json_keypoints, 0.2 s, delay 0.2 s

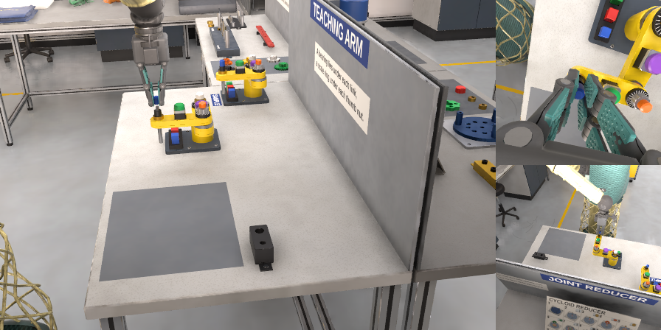R 614 64 191, 0 0 -100, 100 3 0, 11. Base. Camera 699 -1199 652, 9 88 -47, 99 -12 -2
{"arm": {"points": [614.6, 63.8, 311.4, 598.9, 63.5, 191.4, 630.0, 64.3, 191.3]}, "base": [0.0, 0.0, 0.000]}

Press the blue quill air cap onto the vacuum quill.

{"arm": {"points": [614.6, 62.3, 300.6, 604.5, 62.1, 180.7, 624.7, 62.7, 180.6]}}
